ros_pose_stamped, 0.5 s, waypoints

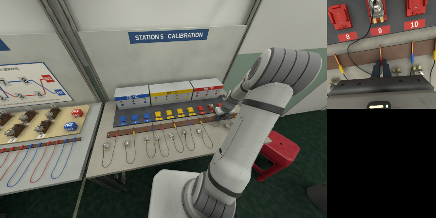R 522 -188 21, 9 2 -100, 19 -98 0, 6. Base. Head 5 46. Camera 4 157 637, 69 6 -72, 9 -100 0
pose: {position: {x: 0.5218, y: -0.1875, z: 0.0212}, orientation: {x: -0.995, y: -0.095, z: -0.044, w: 0.004}}
gripper: {position: 0.0065}
base: {forward: 0.0000, left: 0.0000, turn_left: 0.000}
head: {pan: 0.089, tilt: 0.808}

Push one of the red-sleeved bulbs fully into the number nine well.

pose: {position: {x: 0.5499, y: -0.1817, z: 0.0861}, orientation: {x: -0.994, y: -0.103, z: -0.045, w: 0.004}}
gripper: {position: 0.0000}
